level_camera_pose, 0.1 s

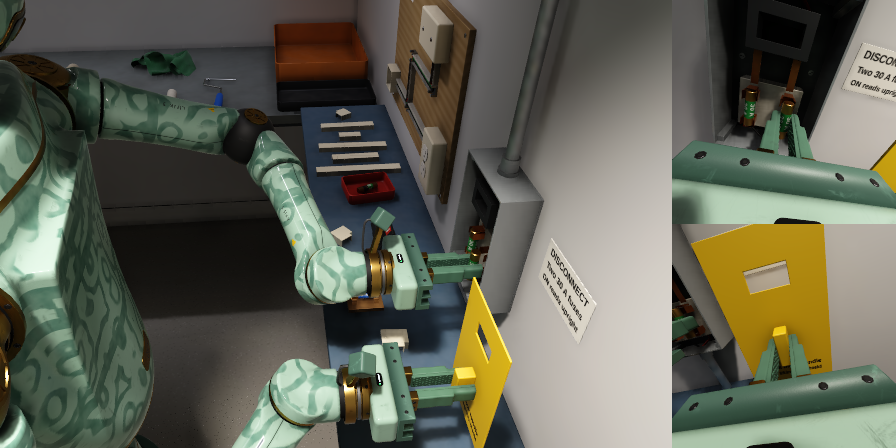R 163 561 400, 99 -1 10, 10 1 -99, 15. L 199 512 565, 99 1 12, 12 0 -99, 12. Base. Camera 700, 1 61 79, 100 -1 0
R541640350599499510510501401015 L550628391599501512512500401012 B500500500

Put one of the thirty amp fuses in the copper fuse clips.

R541640350599499510510501401000 L552628391599501512512500401000
